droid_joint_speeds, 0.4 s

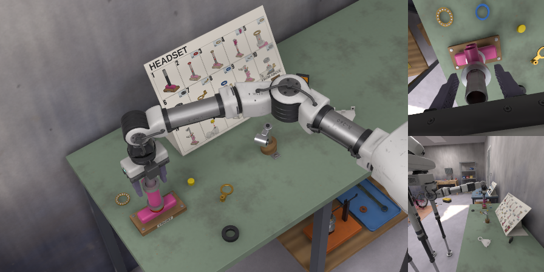R joints -6 96 -97 64 -82 87 69, 753 396 143, 1 -1 -100, 0 -100 1, 62. Torso joints 668. Base. Camera -180 723 1398, 59 -31 -75, -56 -83 -9

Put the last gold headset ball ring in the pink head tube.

[-0.01, 0.19, 0.11, -0.07, 0.12, 0.20, -0.04, 0.43, 0.000, 0.000, 0.000, 0.000]
